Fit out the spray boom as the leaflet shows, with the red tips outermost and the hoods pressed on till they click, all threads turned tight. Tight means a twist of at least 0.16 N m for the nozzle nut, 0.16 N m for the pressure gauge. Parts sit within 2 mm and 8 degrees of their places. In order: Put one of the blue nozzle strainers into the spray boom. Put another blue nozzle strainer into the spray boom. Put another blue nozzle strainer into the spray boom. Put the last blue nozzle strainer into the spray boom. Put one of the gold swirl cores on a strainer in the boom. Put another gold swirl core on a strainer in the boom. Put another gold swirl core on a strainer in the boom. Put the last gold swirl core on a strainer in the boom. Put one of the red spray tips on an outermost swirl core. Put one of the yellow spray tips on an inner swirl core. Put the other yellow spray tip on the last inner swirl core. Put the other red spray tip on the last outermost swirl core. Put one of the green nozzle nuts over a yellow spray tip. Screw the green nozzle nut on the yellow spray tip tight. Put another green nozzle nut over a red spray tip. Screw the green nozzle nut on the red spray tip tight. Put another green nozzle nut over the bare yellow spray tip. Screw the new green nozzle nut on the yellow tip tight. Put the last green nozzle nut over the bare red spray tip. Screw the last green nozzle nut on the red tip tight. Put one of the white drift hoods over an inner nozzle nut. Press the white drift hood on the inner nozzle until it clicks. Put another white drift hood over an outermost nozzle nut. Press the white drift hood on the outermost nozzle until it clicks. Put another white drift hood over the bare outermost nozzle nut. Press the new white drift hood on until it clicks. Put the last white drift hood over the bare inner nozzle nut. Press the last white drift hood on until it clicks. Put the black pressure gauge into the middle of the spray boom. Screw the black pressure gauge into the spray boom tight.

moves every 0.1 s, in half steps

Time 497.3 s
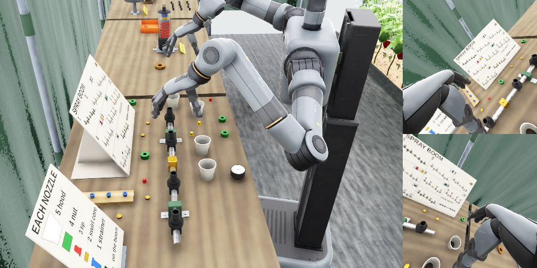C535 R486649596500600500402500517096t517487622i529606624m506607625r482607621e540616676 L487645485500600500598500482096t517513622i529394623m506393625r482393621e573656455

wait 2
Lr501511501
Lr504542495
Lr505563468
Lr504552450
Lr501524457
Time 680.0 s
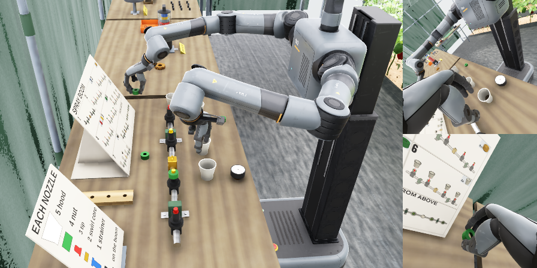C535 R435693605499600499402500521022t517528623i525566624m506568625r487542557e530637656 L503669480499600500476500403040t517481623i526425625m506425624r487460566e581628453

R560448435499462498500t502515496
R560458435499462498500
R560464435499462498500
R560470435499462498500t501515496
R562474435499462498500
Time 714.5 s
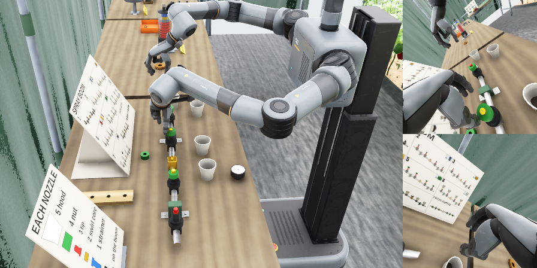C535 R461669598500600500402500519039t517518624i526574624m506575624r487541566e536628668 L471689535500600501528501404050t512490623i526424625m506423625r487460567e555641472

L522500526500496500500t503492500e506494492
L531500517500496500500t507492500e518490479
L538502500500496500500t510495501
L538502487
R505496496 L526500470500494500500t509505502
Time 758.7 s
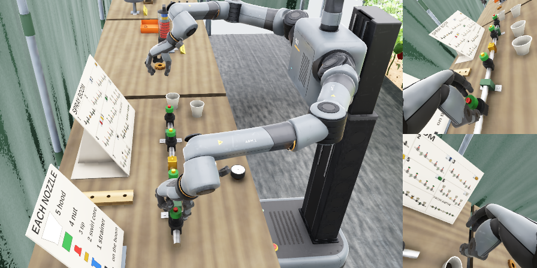C535 R461669598500600500402500518039t517518624i526574624m506575624r487541566e536629668 L487692434501600501574500433042t517482623i526424624m506424624r487460564e581632453

Li500502500r500500503
L500492500t500506500i500495500m500493500
L500480500t500512501i501489501m500488501r500500501
L505466513500504500500t500515500i501485500m500484500
L513456533500512500500i501489500m500489500
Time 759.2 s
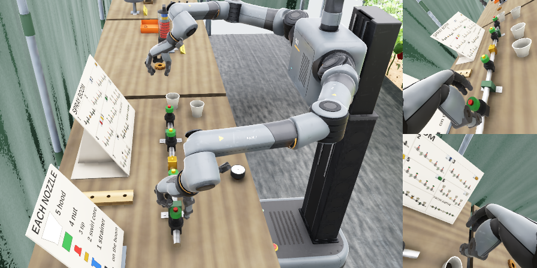C535 R461669598500600500402500518039t517518624i526574624m506575624r487541566e536629668 L487688435501600501573500432061t517492624i527414625m506414625r487460567e582630452

L522462558501522502500
L528480583501530502500
L533498598500536500500e531480492
L534506600502538499500e521484495
L534512600502538499500e516490497
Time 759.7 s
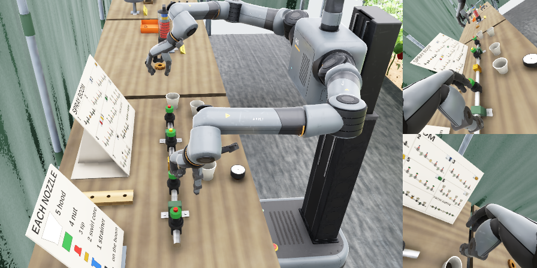C535 R461669598500600500402500518039t517518624i526574624m506575624r487541566e536629668 L495683457500600500551501414072t517497623i528409624m506408625r487460567e591625450

L534516600502538499500
L534518600502538499500
L535520602502538499500
L534522600500538500500
L533528598500538500500
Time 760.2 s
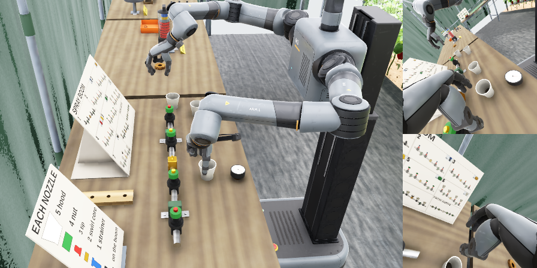C535 R461669598500600500402500518039t517518624i526574624m506575624r487541566e536629668 L505688485500600501517501401072t517497623i528409624m506408625r487460567e592625449

L526530582502530499500
L519532557502522499500
L510526530500512500500
L504516511500504500500e494500502
hold
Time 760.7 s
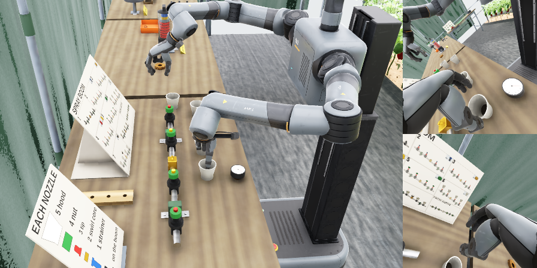C535 R461669598500600500402500518039t517518624i526574624m506575624r487541566e536629668 L510696498500600501499501400072t517497623i528409624m506408625r487460567e589629450

hold
hold
hold
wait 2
L501516497t500496501i500502501
L503532497t500492501i500504501m500502500r500500499
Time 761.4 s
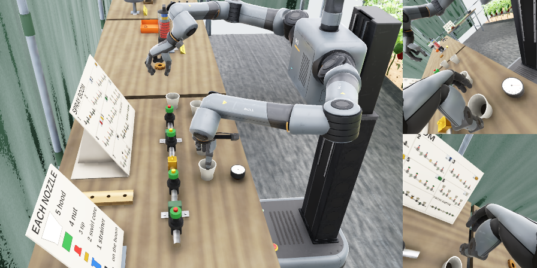C535 R461669598500600500402500518039t517518624i526574624m506575624r487541566e536629668 L510697498500600501500501400072t517497623i528409625m506408625r487460567e589629450

L502538499t500498500i500503500r500499500
L500532500t500498500i500500499m500501500
L500524500t500494500i500502500m500504500r500500499
L500514500t500501500i500501500m500502500r500501500
Li500501500
